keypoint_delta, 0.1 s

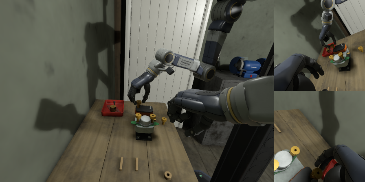R 29 293 566, 0 100 0, -94 0 -33, 28, tips 15 25 124, 23 69 125, 7 68 125, -10 40 63, -22 40 55. L 127 204 278, -16 95 26, 51 31 -81, 32, tips 15 -23 124, 24 -70 126, 7 -70 125, -10 -40 66, -21 -39 60. Base. Camera 430, 2 39 92, 100 -6 0

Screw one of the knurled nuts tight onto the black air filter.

R499500501490501517512501482t499500500i500500500m500500500r500500502l500500502 L500500500503501497498498504t500500500i500500500m500500500r500500499l501500500 B500500500
